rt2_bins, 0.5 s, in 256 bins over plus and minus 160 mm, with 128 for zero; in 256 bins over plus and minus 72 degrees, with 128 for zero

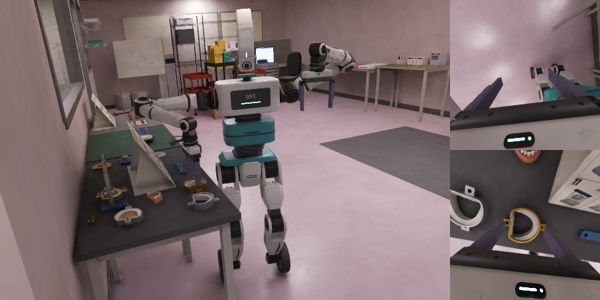R 363 -330 907, 0 0 -100, -96 -27 1, 107. L 312 277 1173, 0 0 -100, 0 -100 0, 128. Base. Camera 1757 -339 1498, -94 11 -32, 14 99 -7

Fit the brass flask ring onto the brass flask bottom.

0 128 128 117 128 128 128 42 128 128 128 128 128 128 0 128 128 128
